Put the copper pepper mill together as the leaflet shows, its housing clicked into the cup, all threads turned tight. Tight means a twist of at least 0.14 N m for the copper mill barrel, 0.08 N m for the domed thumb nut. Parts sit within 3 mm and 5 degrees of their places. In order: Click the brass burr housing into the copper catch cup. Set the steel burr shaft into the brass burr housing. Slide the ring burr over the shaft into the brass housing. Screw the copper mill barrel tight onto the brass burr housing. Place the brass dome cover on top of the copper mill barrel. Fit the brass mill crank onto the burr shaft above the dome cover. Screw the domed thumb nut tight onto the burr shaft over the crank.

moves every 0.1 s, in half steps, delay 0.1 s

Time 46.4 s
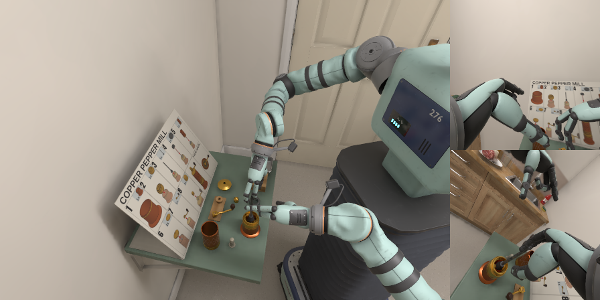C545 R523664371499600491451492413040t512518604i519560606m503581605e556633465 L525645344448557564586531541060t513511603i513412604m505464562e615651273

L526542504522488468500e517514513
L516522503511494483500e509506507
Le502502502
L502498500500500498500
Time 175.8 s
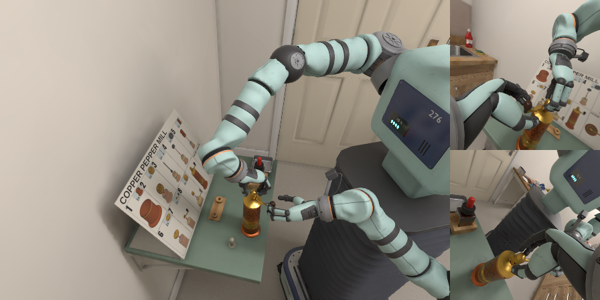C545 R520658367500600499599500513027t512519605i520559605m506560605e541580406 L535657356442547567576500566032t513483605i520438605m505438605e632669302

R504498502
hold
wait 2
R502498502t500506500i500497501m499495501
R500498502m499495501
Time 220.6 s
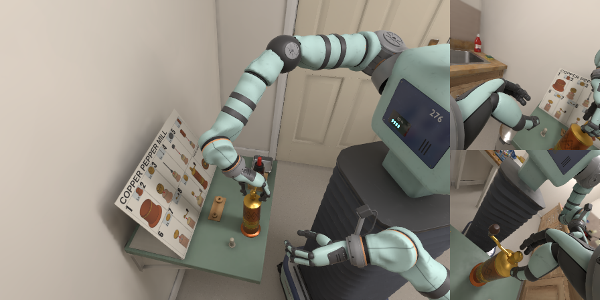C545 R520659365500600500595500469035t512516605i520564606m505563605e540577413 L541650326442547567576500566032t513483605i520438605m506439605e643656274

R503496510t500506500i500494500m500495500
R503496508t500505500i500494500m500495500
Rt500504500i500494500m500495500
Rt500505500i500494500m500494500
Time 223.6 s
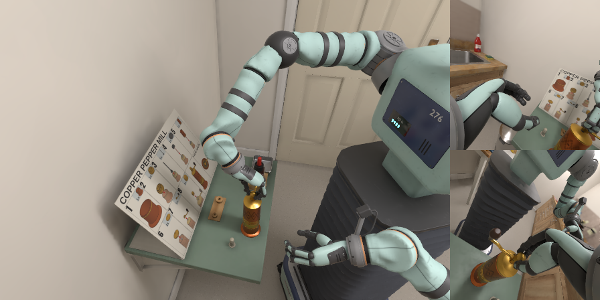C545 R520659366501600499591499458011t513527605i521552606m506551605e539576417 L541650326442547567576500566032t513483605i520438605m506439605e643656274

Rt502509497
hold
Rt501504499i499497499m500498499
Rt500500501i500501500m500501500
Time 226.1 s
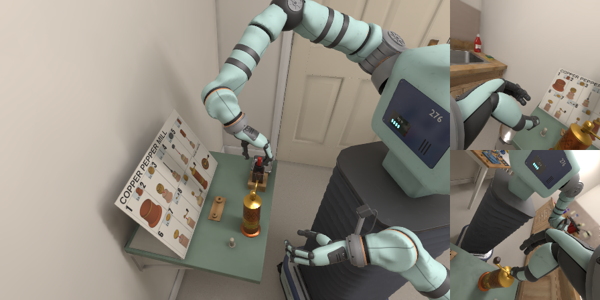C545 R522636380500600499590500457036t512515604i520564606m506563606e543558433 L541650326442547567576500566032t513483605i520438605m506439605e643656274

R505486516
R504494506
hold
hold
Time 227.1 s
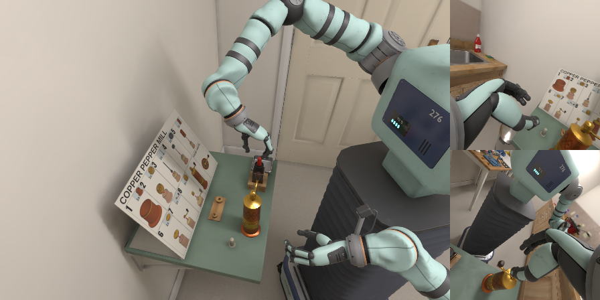C545 R522634383501600500590499457036t512515604i520564606m506563605e544556437 L541650326442547567576500566032t513483605i520438605m506439605e643656274

hold
hold
hold
hold
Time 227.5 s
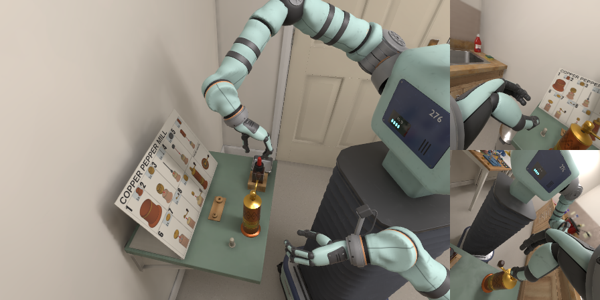C545 R522634383501600500590499457036t512515604i520564606m506563606e544556437 L541650326442547567576500566032t513483605i520438605m506439605e643656274

hold
hold
hold
hold
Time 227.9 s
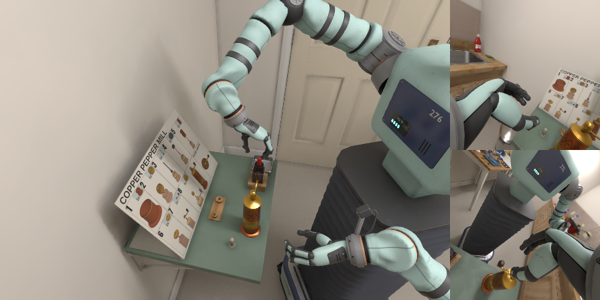C545 R522634383501600500590499457036t512515604i520564606m506563606e544556437 L541650326442547567576500566032t513483605i520438605m506439605e643656274

done
